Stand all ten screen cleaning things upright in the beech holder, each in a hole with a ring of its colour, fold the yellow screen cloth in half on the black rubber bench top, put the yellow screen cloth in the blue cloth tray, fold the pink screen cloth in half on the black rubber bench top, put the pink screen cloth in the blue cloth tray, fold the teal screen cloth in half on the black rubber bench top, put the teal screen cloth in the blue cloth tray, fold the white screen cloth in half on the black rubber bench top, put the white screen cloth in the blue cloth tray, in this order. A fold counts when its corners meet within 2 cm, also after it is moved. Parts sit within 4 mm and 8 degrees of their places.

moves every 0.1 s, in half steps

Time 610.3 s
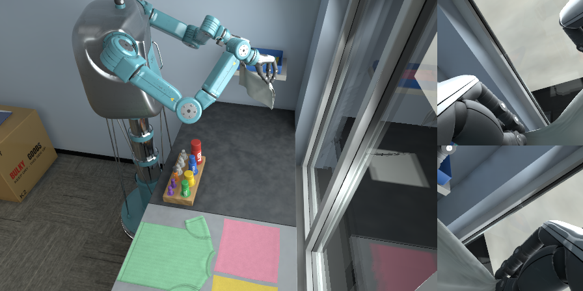C543 R549661521533594498578474556000t513537624i521546624m502547625e470666474 L527661556531594489411525463000t515465624i521453625m503455625e466657612

R535492466498486497500 L498492449498488497500e513462461
R532492468498488497500 L497492454498490497500e511462462
R527492471499492498500 L499494461499492498500e509464469
R521494477499494498500 L499494468497492499500e507466474
R518496484499494498500 L498496475497494499500e505474478
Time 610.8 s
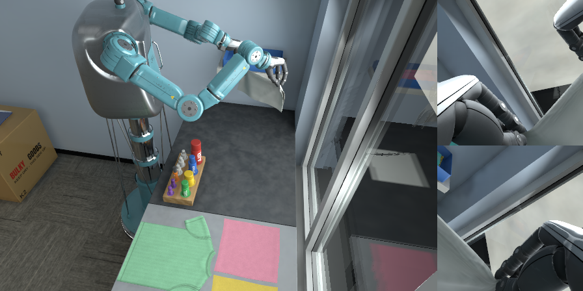C543 R556659514534594500572474564000t513537624i521546624m502547625e472661471 L527659546534594491415527455000t515465624i521453625m503455625e469647603

R515498486499494498500 L500496481499496498500e504480483
R510498489 L500498486e502484489
R506498494 L499498491500498500500e503484493
hold
R502500499500498500500
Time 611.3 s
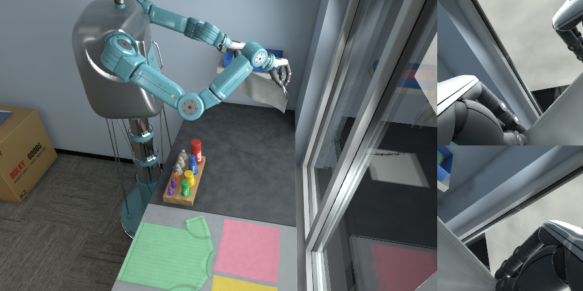C543 R559658511535594501570473566000t513537624i521546624m502547625e473659470 L527659541535593492416527452000t515465624i521453625m503455625e470643601

hold
hold
R500500500
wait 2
B501501503
B503504513
